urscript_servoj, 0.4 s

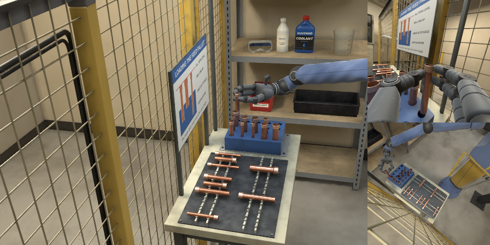R joints 51 51 -58 43 -30 74 125, 956 -554 179, 48 88 6, 87 -48 9, 14, tips 0 -19 176, 15 19 177, -15 15 178. Torso joints 834. Base. Camera 140 1022 976, 52 -72 -46, -83 -55 -7
servoj([0.8904, 0.8950, -1.0131, 0.7461, -0.5157, 1.2868, 2.1855])
rq_move(231)
set_thumb([0.000, -0.019, 0.176])
set_index([0.015, 0.019, 0.177])
set_middle([-0.015, 0.015, 0.178])
set_torso([0.834])
set_base([0.000, 0.000, 0.0000])

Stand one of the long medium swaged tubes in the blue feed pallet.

servoj([0.8917, 0.8801, -1.0213, 0.7142, -0.5184, 1.3086, 2.1927])
rq_move(255)
set_thumb([0.000, 0.000, 0.168])
set_index([0.015, 0.003, 0.171])
set_middle([-0.015, 0.001, 0.172])
